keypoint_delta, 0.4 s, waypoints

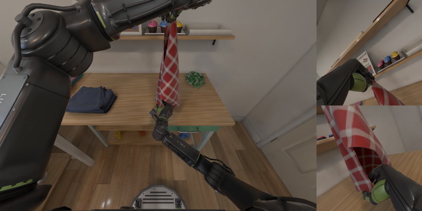R 15 480 481, -39 33 86, 85 -25 48, 32, tips 15 23 124, 21 69 125, 4 71 125, -13 69 122, -27 70 109. L 45 54 506, -15 74 65, 16 67 -72, 0, tips 14 -43 123, 22 -49 125, 5 -48 126, -12 -47 122, -28 -49 109. Base. Head 0 46. Camera 1429, 0 72 70, 100 0 0

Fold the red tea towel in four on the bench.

R500500500509497506490503495t500505500i500492500m500494500r500490500l500492500 L501500500499500500498500500t505470483i496519491m500512493r500500500l500500500 B500500500 E503500
